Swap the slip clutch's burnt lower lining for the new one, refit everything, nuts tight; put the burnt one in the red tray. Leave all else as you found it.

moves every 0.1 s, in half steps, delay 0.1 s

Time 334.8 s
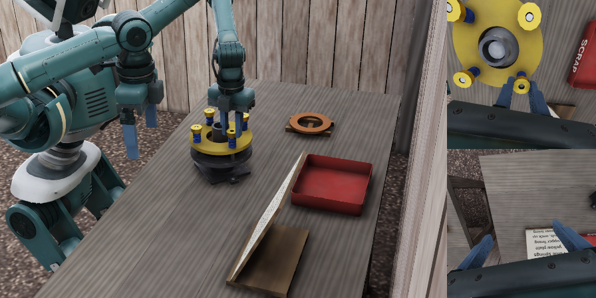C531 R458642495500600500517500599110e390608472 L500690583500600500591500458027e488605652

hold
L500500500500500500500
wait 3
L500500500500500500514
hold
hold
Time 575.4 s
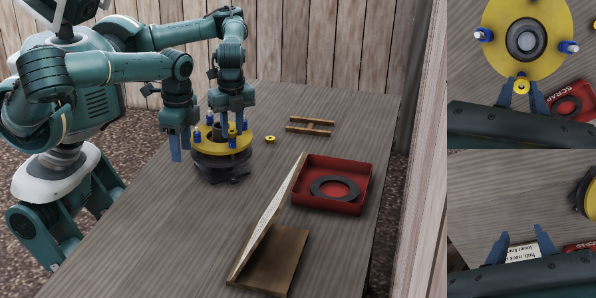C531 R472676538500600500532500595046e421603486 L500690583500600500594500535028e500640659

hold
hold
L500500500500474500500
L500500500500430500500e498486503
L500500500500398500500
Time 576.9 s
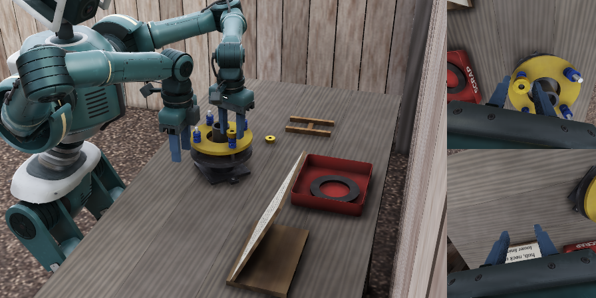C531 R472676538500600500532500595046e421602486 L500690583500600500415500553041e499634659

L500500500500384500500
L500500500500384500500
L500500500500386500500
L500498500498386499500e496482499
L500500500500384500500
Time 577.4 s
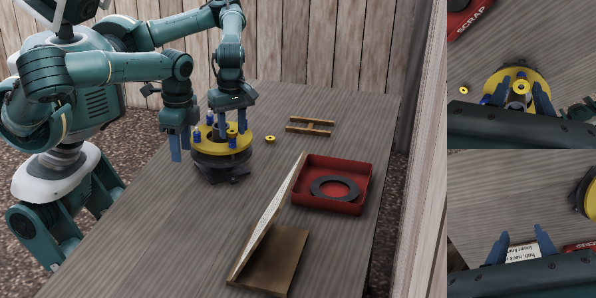C531 R472676538500600500532500595046e421602486 L500690583500600500412500452041e498631659

L500500500500386500500
L500500500500386500500e494482498
L500500500500386500500
L500500500500386500500
L500500500500386500500
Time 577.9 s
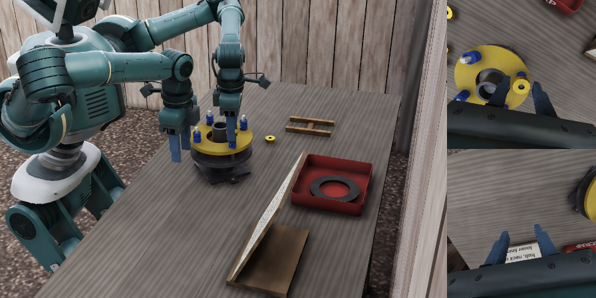C531 R472676538500600500532500595046e421603486 L500690583500600500499500400041e497626658

L500500500498386499500
L500498500500386500500e492476497
L500498500500384500500
L501500498500410500481
L500502500500458500500
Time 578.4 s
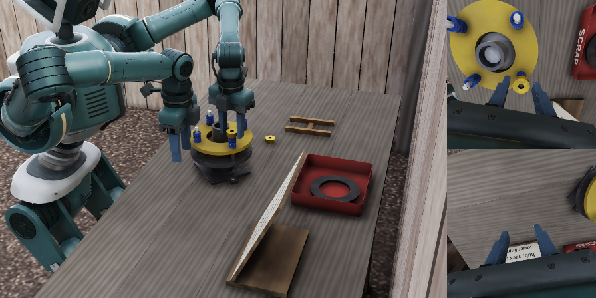C531 R472676538500600500532500595046e421602486 L500690583500600500586500449041e495621657

L500500500
L500500500500500500500
hold
L500500500500500500493
L500500500500526500504
L500500500500570500500
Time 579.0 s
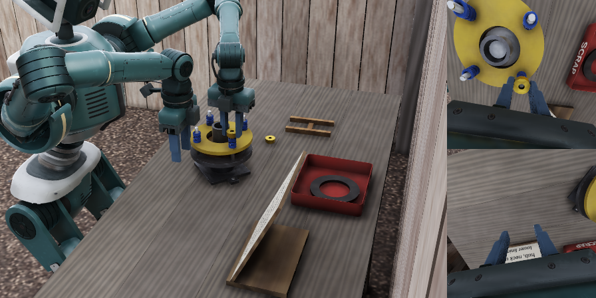C531 R472676538500600500532500595046e421602486 L500690583500600500591500458027e495620657

L500500500500602500500
L500500500500612500500
L500500500500614500500e505514503
L500500500500614500500
L500500500500614500500
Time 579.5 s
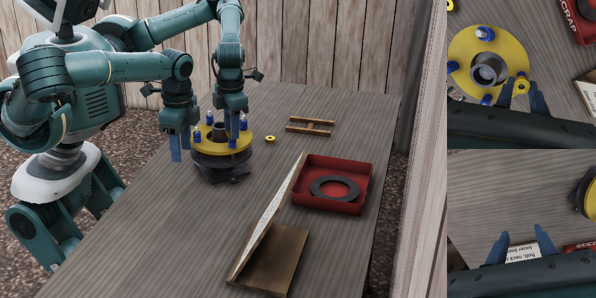C531 R472676538500600500532500595046e421602486 L500690583500600500527500404027e497625658

L500500500500614500500
L501500498500614500500
L501500498500616500500e503510499
L501500498500614500500
L501500498500614500500
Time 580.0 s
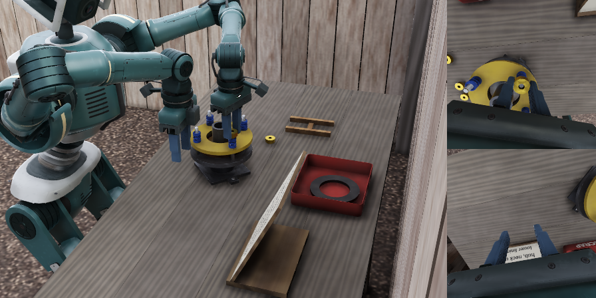C531 R472676538500600500532500595046e421602486 L500690583500600500430500429027e498629659

L500500500500614500500
L501500498500614500500
L501500498500614500500e502508501
L501500498500614500500
L499500497500614500500
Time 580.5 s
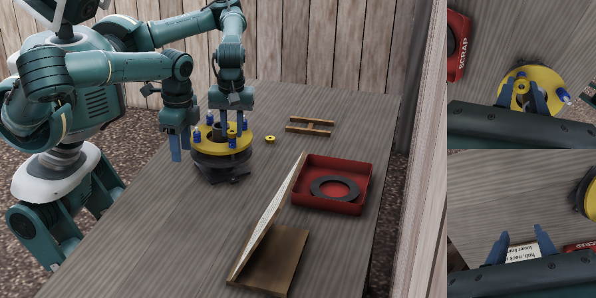C531 R472676538500600500532500595046e421602486 L500690583499600500404500526027e499633659

L498500499500614500500
L498500499500616500500
L498500499500616500500e502508501
L498500499500614500500
L498500499500614500500
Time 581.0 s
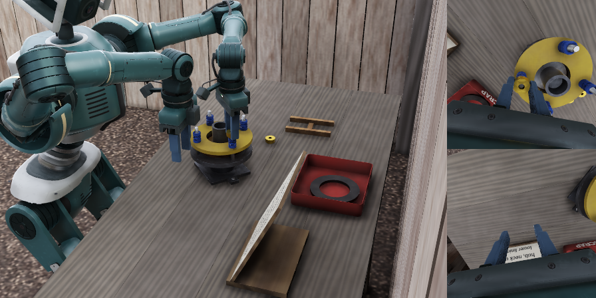C531 R472676538500600500532500595046e421602486 L500690583499600500476500597027e499636659

L498500499500616500500
L498500499500614500500e501506498
L498500499500614500500
L498500499500614500500
L500500500500590500500
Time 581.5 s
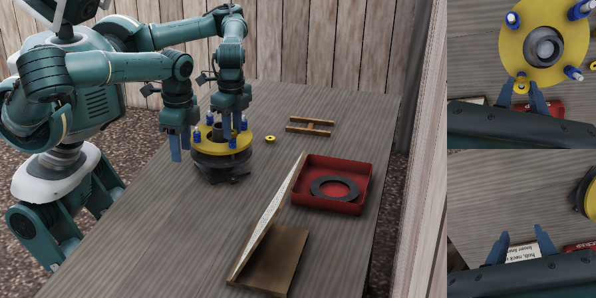C531 R472676538500600500532500595046e421603486 L500690583500600500572500569027e500638659

L500500500500546500500
hold
hold
L500500500500500500514
hold
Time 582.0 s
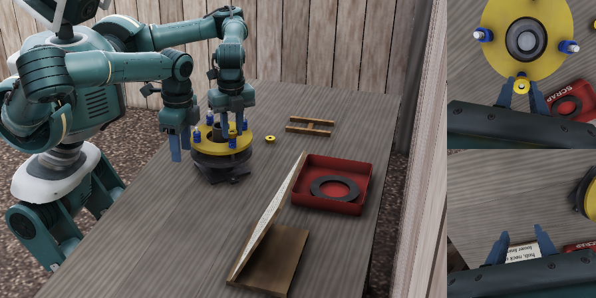C531 R472676538500600500532500595046e421602486 L500690583500600500594500534027e500640659

hold
hold
L500500500500492500500
L500500500500452500500
L500500500500410500500e498486503
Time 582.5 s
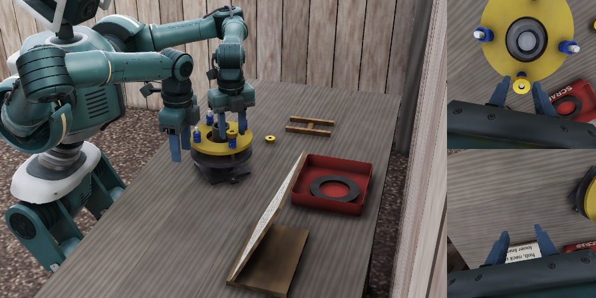C531 R472676538500600500532500595046e421602486 L500690583500600500593500536041e500640659

L500500500500390500500
L500498500500386500500
L500500500500386500500
L500500500500386500500
L500500500500386500500e497486501
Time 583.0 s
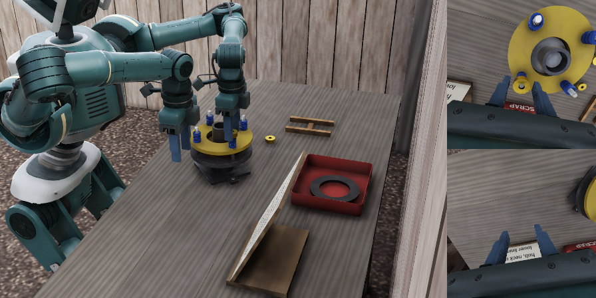C531 R472676538500600500532500595046e421602486 L500690583500600500524500597041e500637659

L500500500498386499500
L500500500498386499500
L500500500500386500500
L500500500500386500500e498486496
L498500499500386500500
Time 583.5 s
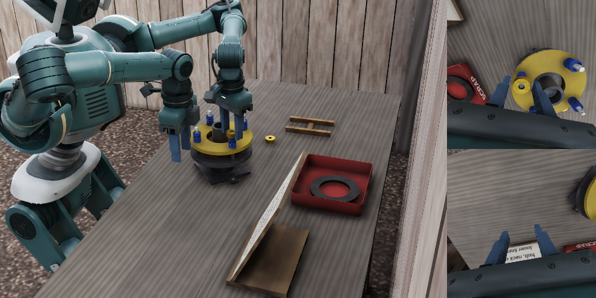C531 R472676538500600500532500595046e421603486 L500690583500600500427500569041e499635659

L500500500500386500500
L500500500500386500500
L500500500498386499500e496482499
L500500500498386499500
L500498500500386500500
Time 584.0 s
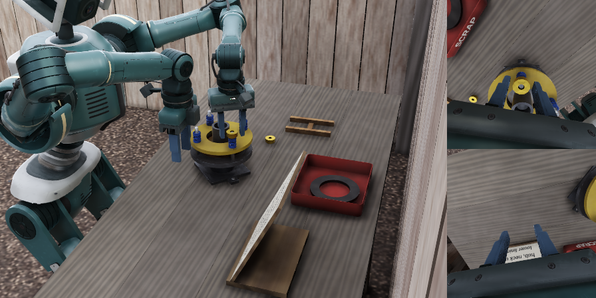C531 R472676538500600500532500595046e421602486 L500690583500600500404500471041e498631659

L500500500499386502500
L500500500500386500500e496482499
L500500500500386500500
L501500498500386500500
L500500500500386500500
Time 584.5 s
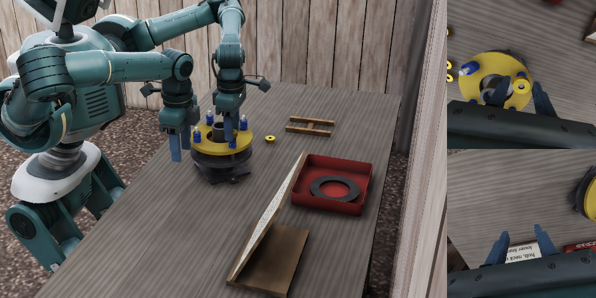C531 R472676538500600500532500595046e421602486 L500690583500600500478500402041e497627658

L500500500500386500500e493480496
L500500500500386500500
L500500500500386500500
L500498500500392500481
L500500500500432500500
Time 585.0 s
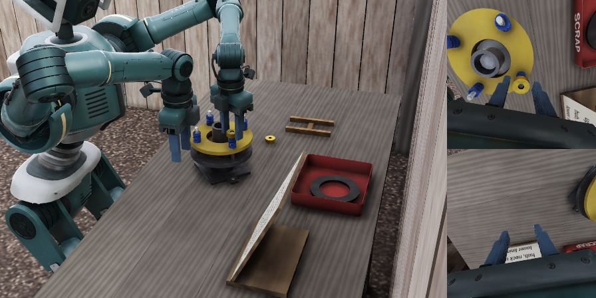C531 R472676538500600500532500595046e421602486 L500690583500600500574500433041e496622658

hold
L500500500500496500500
hold
hold
L500500500
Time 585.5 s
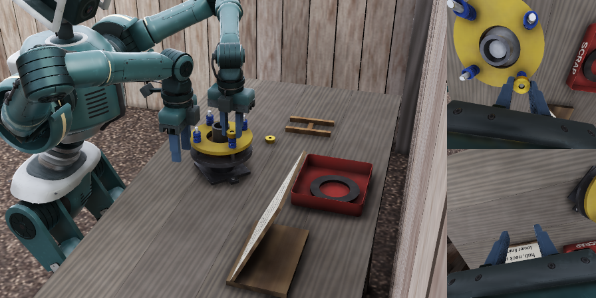C531 R472676538500600500532500595046e421602486 L500690583500600500591500458027e495621657

hold
L500500500500508500493
L500500500500548500504
L500500500500590500500e503510502
L500500500500610500500
L500500500500612500500
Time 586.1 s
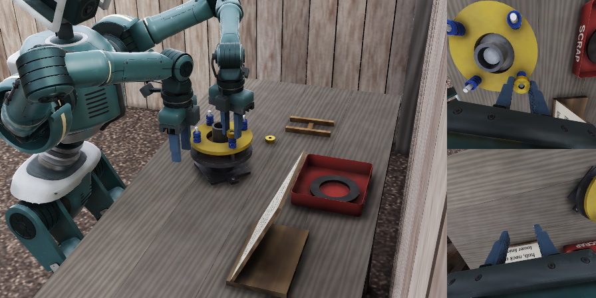C531 R472676538500600500532500595046e421602486 L500690583500600500572500430027e496622658

L500500500500614500500
L501500498500616500500
L501500498500614500500e504514501
L501500498500614500500
L501500498500614500500
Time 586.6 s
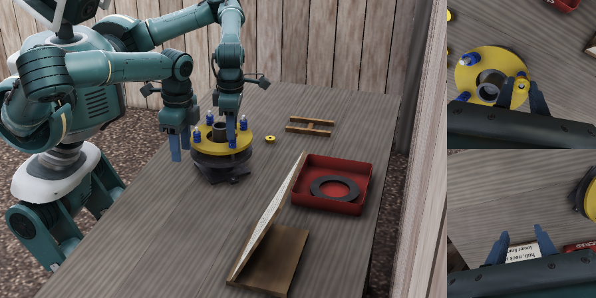C531 R472676538500600500532500595046e421602486 L500690583500600500475500403027e497627658

L501500498500614500500
L501500498500614500500e503510499
L501500498500614500500
L501500498500614500500
L499500497500614500500
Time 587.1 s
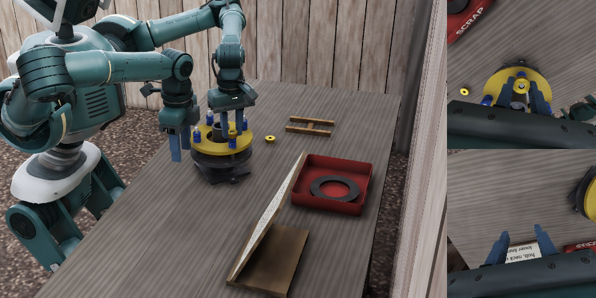C531 R472676538500600500532500595046e421602486 L500690583500600500403500474027e498631659

L499500497500616500500
L499500497500616500500e502508497
L499500497500614500500
L499500497500614500500
L499500497500614500500
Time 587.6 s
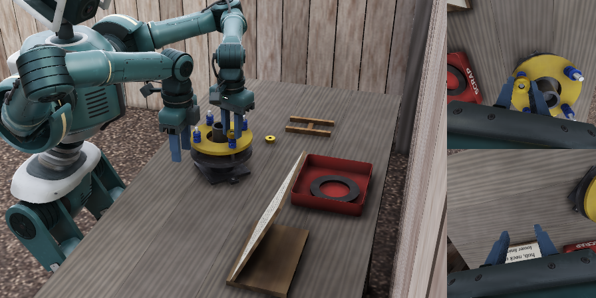C531 R472676538500600500532500595046e421602486 L500690583499600500430500571027e499635659

L498500499500614500500e501506498
L498502499500614500500
L498502499500614500500
L498502499500614500500
L498502499500616500500
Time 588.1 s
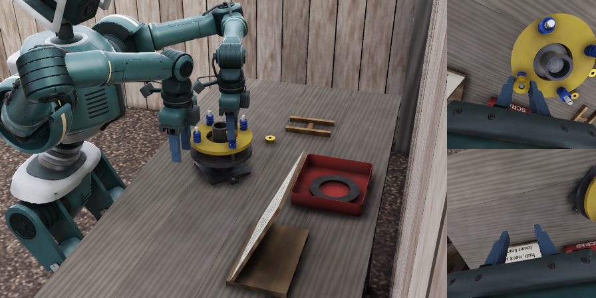C531 R472676538500600500532500595046e421602486 L500690583499600500527500596027e500638659

L498502499500614500500e501506498
L498502499500608500500
L498500499500568500500
L500500500500526500500
hold
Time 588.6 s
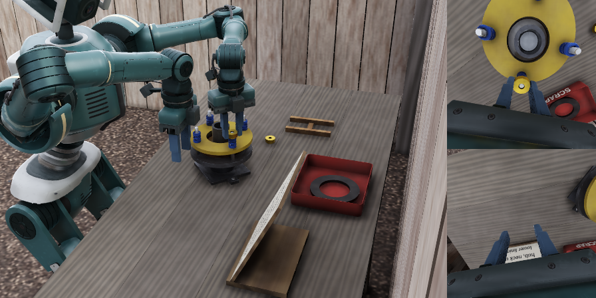C531 R472676538500600500532500595046e421602486 L500690583500600500593500536027e500640658

hold
L500500500500500500514
hold
hold
hold
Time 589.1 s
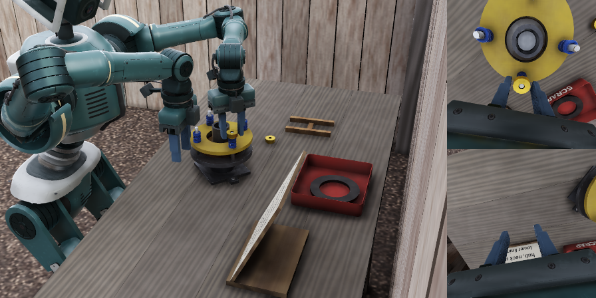C531 R472676538500600500532500595046e421602486 L500690583500600500594500534041e500640658

L500500500500492500500
L500500500500452500500
L500500500500408500500
L500500500498388499500e498488503
L500500500498386499500
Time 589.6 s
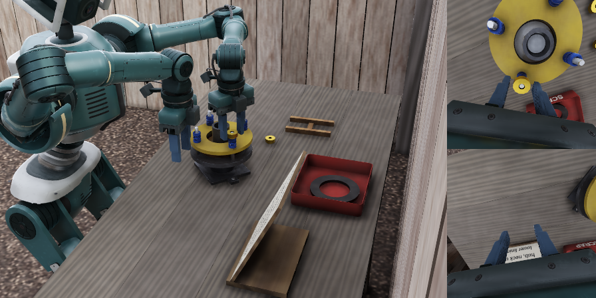C531 R472676538500600500532500595046e421602486 L500690583500600500570500572041e500639659

L500500500500384500500
L500500500500384500500e498488499
L500500500500386500500
L500500500499386502500
L500500500499384502500e497488501
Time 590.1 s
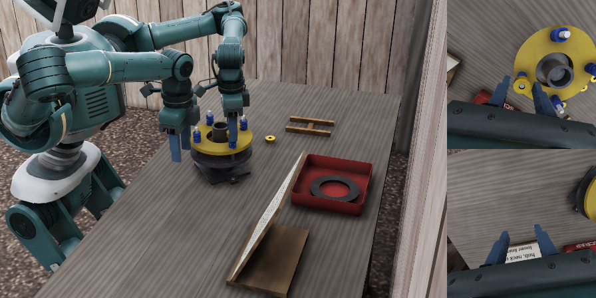C531 R472676538500600500532500595046e421602486 L500690583500600500482500598041e500636659

L500500500500384500500
L498500499500384500500
L500500500500384500500
L502500501500384500500e497484498
L500500500500384500500
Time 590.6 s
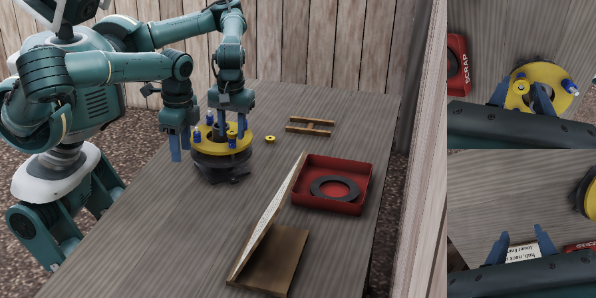C531 R472676538500600500532500595046e421602486 L500690583500600500405500531041e499634659

L498500499500384500500
L500500500500384500500
L500500500500384500500e496482499
L500500500500384500500
L500498500500384500500
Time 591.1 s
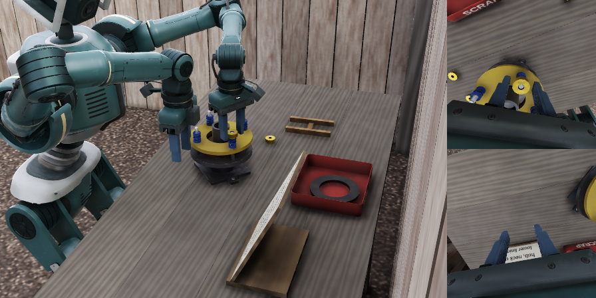C531 R472676538500600500532500595046e421602486 L500691583500600500435500424041e498629658

L500500500500384500500
L500500500500384500500
L500500500500392500460e494480498
L500500500500432500500
hold
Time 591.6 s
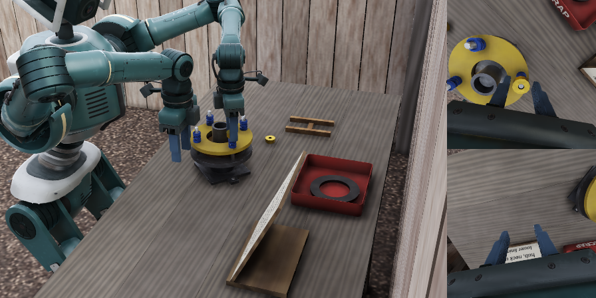C531 R472676538500600500532500595046e421602486 L500690583500600500524500403035e497626658

L498500499500496500500
L500500500500508500500
L500500500500548500500
L500500500500590500500
L498500499500608500500
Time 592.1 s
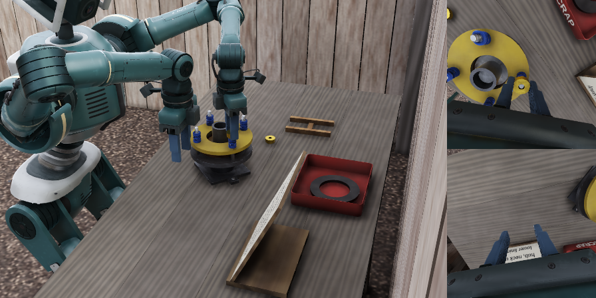C531 R472676538500600500532500595046e421602486 L500690583500600500521500402027e497625658

L498500499500612500500
L498500499500614500500e503512502
L498500499500614500500
L500500500500614500500
L500500500500614500500
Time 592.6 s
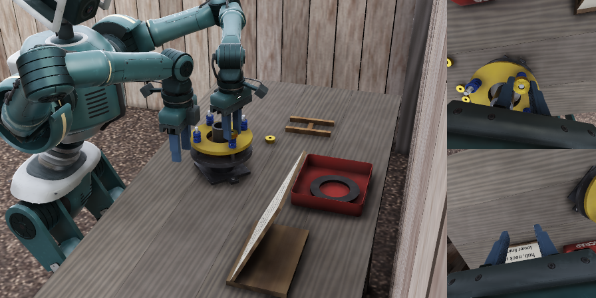C531 R472676538500600500532500595046e421602486 L500690583500600500427500431027e498630659

L500500500500614500500e502508501
L500500500500612500500
L498500499500614500500
L500500500500614500500
L500500500500614500500
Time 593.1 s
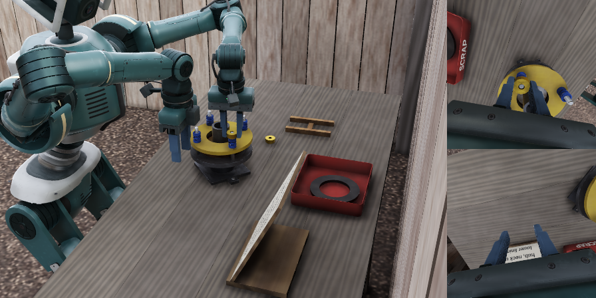C531 R472676538500600500532500595046e421603486 L500691583500600500404500529027e499633659

L500500500500610500500e502508501
L500500500500594500500
L500500500500578500500
L500500500500570500500
L500500500500564500500
